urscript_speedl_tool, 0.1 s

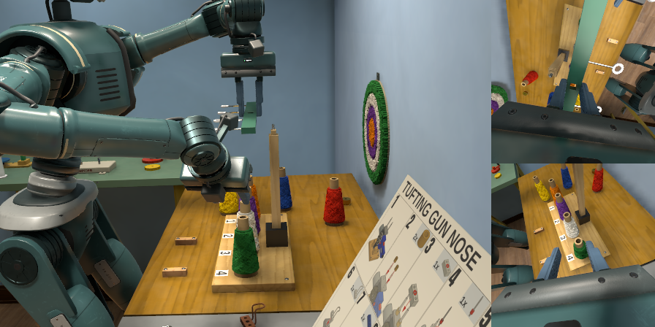R -43 301 905, 18 67 72, 97 0 -24, 48. L 2 173 1086, 0 100 1, -100 -1 4, 25. Base. Camera 494, -1 26 97, 100 5 0

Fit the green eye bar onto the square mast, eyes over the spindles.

speedl(in_tool([0.000, 0.000, 0.000, 0.00, 0.00, 0.00]), a=5) # right
rq_move(143) # right
speedl(in_tool([-0.003, -0.034, 0.002, 0.14, 0.17, 0.00]), a=5) # left
rq_move(255) # left
set_base([0.000, 0.000, 0.00])
